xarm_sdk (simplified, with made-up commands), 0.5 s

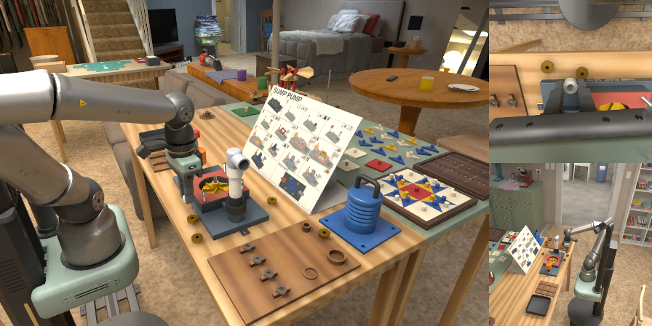R 282 -126 108, 0 0 -100, -7 100 0, 20. Base. Camera 105 -767 542, 42 78 -47, 88 -48 -1
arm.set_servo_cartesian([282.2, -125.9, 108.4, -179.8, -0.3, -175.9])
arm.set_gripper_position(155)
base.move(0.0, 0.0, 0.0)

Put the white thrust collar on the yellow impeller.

arm.set_servo_cartesian([368.3, -42.0, 112.4, -180.1, -0.4, -179.2])
arm.set_gripper_position(0)
base.move(0.0, 0.1, 0.0)
